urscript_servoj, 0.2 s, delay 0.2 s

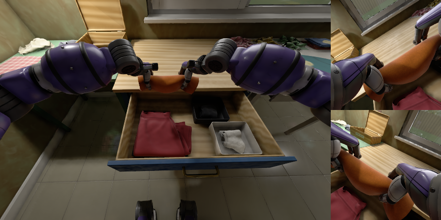R joints 107 43 -78 101 56 -56 56, 604 -76 878, 2 25 -97, 98 20 7, 24, tips 16 22 125, 21 61 126, 4 61 126, -13 56 122. L joints 108 38 -80 104 45 -70 69, 599 73 877, 6 -11 -99, -100 5 -7, 23, tips 15 -23 124, 21 -62 125, 4 -60 125, -13 -56 122. Torso joints 344. Base. Head 0 53. Camera 183 0 1216, 61 0 -79, 0 -100 0
servoj([1.8606, 0.7522, -1.3700, 1.7647, 0.9771, -0.9731, 0.9736]) # right
rq_move(192) # right
set_thumb([0.016, 0.022, 0.125]) # right
set_index([0.021, 0.061, 0.126]) # right
set_middle([0.004, 0.061, 0.126]) # right
set_ring([-0.013, 0.056, 0.122]) # right
servoj([1.8861, 0.6672, -1.4008, 1.8217, 0.7818, -1.2271, 1.2035]) # left
rq_move(194) # left
set_thumb([0.015, -0.023, 0.124]) # left
set_index([0.021, -0.062, 0.125]) # left
set_middle([0.004, -0.060, 0.125]) # left
set_ring([-0.013, -0.056, 0.122]) # left
set_torso([0.344])
set_base([0.000, 0.000, 0.0000])
set_head([0.0006, 0.9188])

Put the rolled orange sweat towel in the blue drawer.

servoj([1.8601, 0.7527, -1.3697, 1.7618, 0.9802, -0.9705, 0.9698]) # right
rq_move(232) # right
set_thumb([0.015, 0.026, 0.124]) # right
set_index([0.021, 0.059, 0.125]) # right
set_middle([0.004, 0.060, 0.125]) # right
set_ring([-0.013, 0.054, 0.121]) # right
servoj([1.8865, 0.6646, -1.4014, 1.8185, 0.7821, -1.2275, 1.2024]) # left
rq_move(203) # left
set_thumb([0.015, -0.026, 0.124]) # left
set_ring([-0.013, -0.055, 0.121]) # left
set_base([-0.002, 0.008, 0.0018])
